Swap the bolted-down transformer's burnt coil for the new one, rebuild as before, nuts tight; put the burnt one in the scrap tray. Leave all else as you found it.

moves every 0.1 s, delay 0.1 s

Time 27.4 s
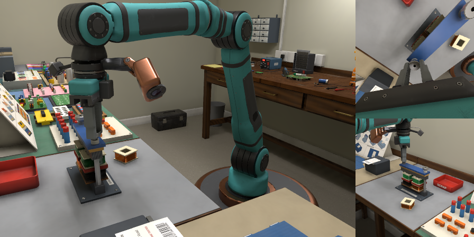C517 R454561399500600499499501600025

R500498502501453500500
hold
R500498501500492501500
hold
hold
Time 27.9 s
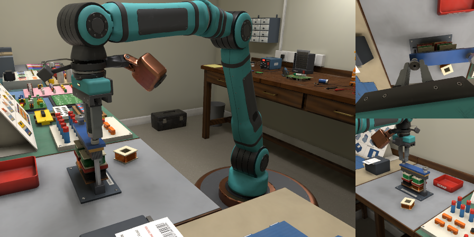C517 R454561399500600500441500581025

hold
R500498501500524500510
R500498501500547500500
R500498501500565500500
R500499501500569500500
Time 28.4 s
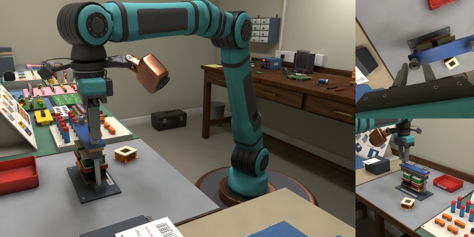C517 R454561399500600500469500595035

R500499501500570500500
R500499501500571500500
R501499501500571500500
R501499501500571501500
R501498501499570501500
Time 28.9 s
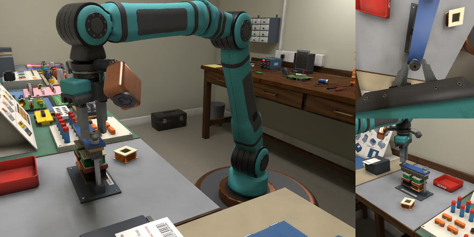C517 R454561399500600501566499575035

R501498501499570501500
R501498501499570500500
R500499501500570500500
R500499501500570500500
R500499501500570501500
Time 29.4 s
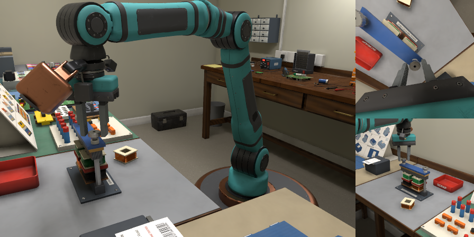C517 R454561399501600500600500491035

R501498501500570501500
R501498501500570501500
R501499500500570500500
R501499500500571500500
R501499501500571500500
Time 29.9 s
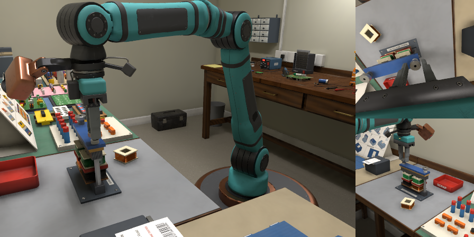C517 R454561399500600500543500410035

R501499501501570500500
R500499501501570500500
R500499501501570500500
R500499500500570500500
R501498501500570500500
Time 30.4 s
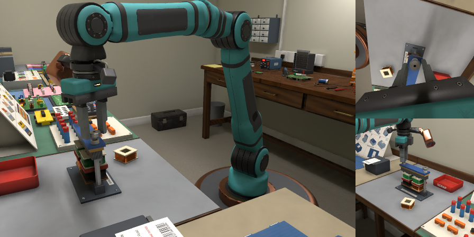C517 R454561399500600500435500424035

R501498501500570500500
R501499501500570500500
R500499501500570499500
R500499501500563499487
R500499501500525499500
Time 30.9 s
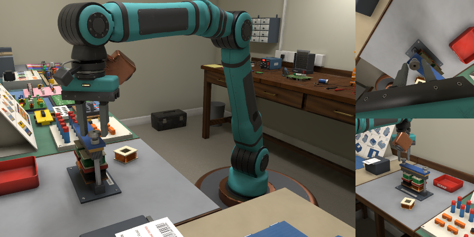C517 R454561399500600500402500518033

R500499501500480500500
R500499501500446500500
R500499501500433500496
R500499501500431500500
R501499501500431500500
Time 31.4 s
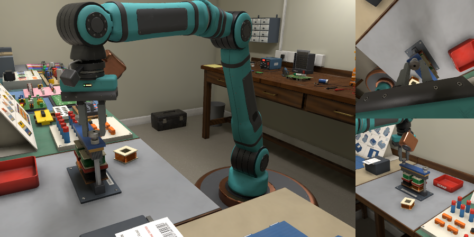C517 R454561399500600500401500489025

R501499501500431501500
R501499501500430501500
R501499501500430500500
R501499501500431500500
R501499501500431500500
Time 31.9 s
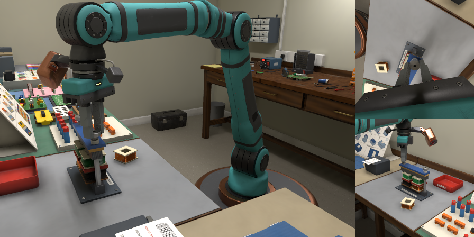C517 R453561399500600501468501405025

R501499502499431500500
R501499502499431500500
R501499502500431500500
R501499502500431500500
R501499502500431500500
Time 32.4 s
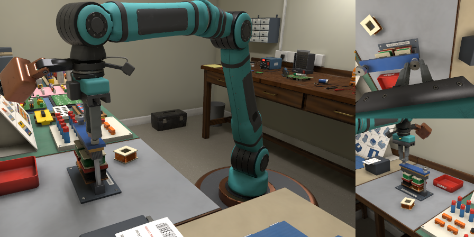C517 R454561399500600501564501424025

R501499502500431500500
R501499502500431500500
R501499502500431500500
R501499502500431499500
R500499502501431499500
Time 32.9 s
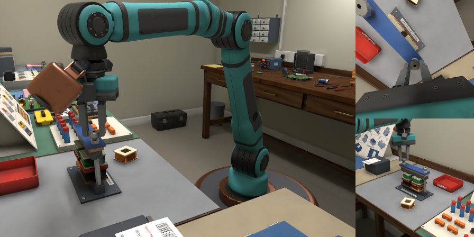C517 R454561399499600500599501515025

R500499502501431500500
R500499502501431500500
R500498502500434500500
R500497502500453500500
R500496502
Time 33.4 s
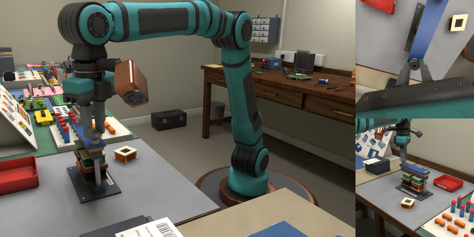C517 R454561399500600500540501592025

R500496502501493500500
hold
hold
hold
R500493501
R501489500500504500500
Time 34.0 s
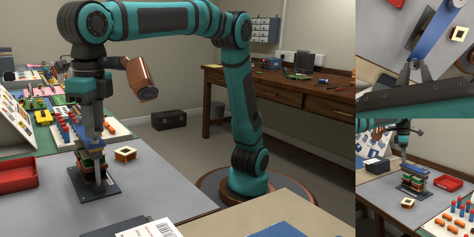C517 R454560399500600500528500596025

R507484491500522500500
R515484480500542500500
R523490467500557500500
R527498461500562501500
R525513464499563501500
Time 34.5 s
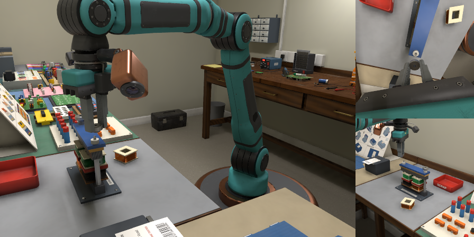C517 R457556393500600501562499579025

R519527473499565501500
R511541485499566500500
R505552494499568500500
R502560499499569500500
R501563501500569501500
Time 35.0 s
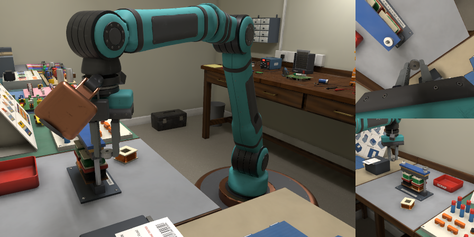C517 R464568382500600501600500494025

R501560501500566501500
R501554501500560501500
R500543501500543500500
R500530501500524500500
R500517501
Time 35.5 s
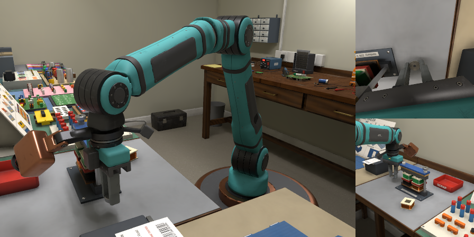C517 R465593382500600500555500417025

hold
hold
R501499502500500500513
hold
hold
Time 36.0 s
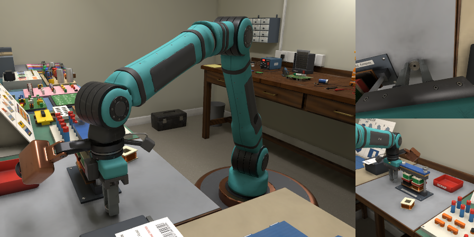C517 R465598382500600500549500413034

R500499501
hold
R500492500
R500481501
R500463501
R500448501
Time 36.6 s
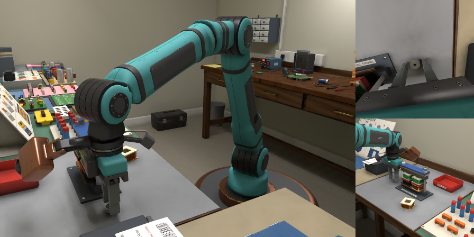C517 R465596382500600500549500413038

R500437501
R500433502500500500497
R497433506
R493434511
R486445523
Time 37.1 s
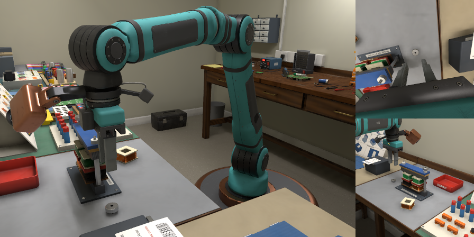C517 R464569383500600500549500413035

R478460536
R474485542
R474508540
R482523528
R491525515
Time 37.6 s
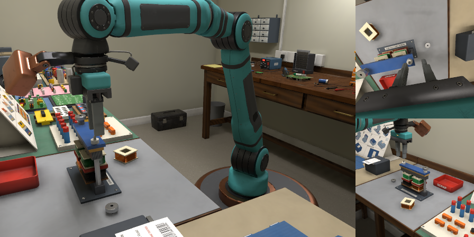C517 R456558396500600500549500413035

R498517506
hold
hold
hold
R501499500500500500478
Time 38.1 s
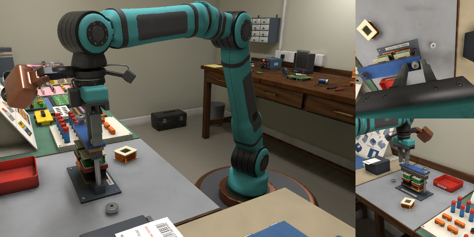C517 R454565399500600500549500413035

hold
hold
R500499501
hold
R500499501500500500495
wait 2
R500486501
R503475500
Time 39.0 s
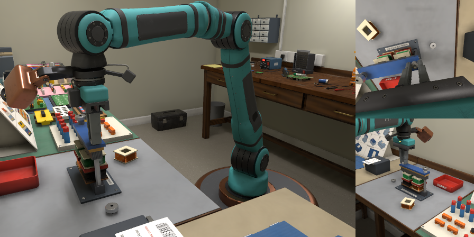C517 R454565399500600501549500413017

R519469494
R538477488
R551498483
R551521483
R538544487
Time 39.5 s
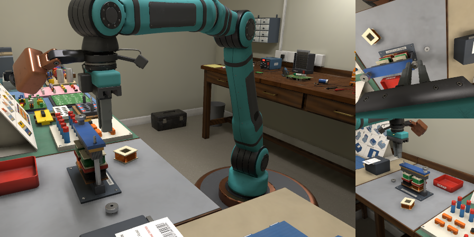C517 R463557396500600501549501413017

R524559491
R511567496
R505569499
R502563501
R501554502
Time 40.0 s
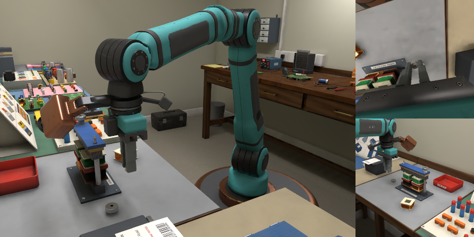C517 R474581391500600501549501413017

R500539501
R500526501
R500513501
hold
hold
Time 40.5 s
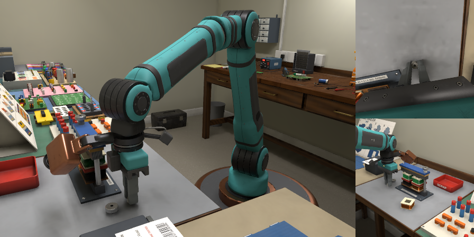C517 R474598391500600501549500413017

hold
hold
R500499501500500500512
hold
hold
hold
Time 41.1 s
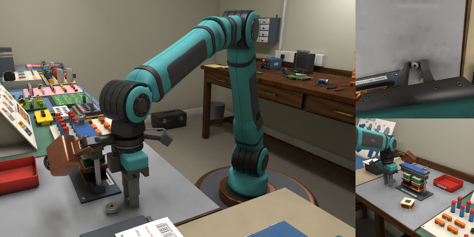C517 R474598392500600501549500413029

R500497501
R500490501
R500480501500502500500
R501463501500513500503
R501448501499527500500
R500437501499538500500
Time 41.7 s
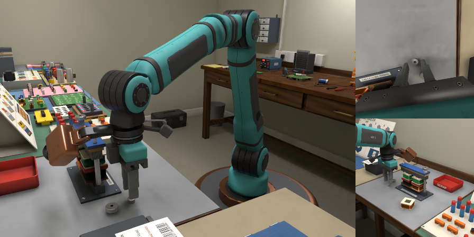C517 R474593392500600501545501411032

R498433503500544500503
R493434508500548500500
R487437515501552500500
R477446525500556500500
R468457534500557500504
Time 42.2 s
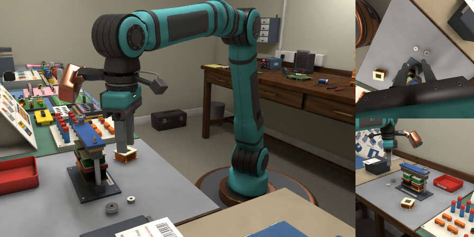C517 R472566394500600500483500401035

R460472542500554500500
R456484546501550500500
R454493548501544500500
R453498549501540500503
R454500549500536500500
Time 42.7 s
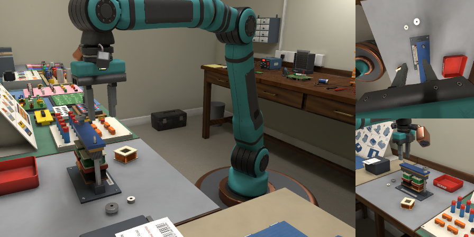C517 R456554410500600500418500442039

R455502548500536500500
R460506542500540500500
R468510534501543500500
R481516521501533500500
R492519510500518500503
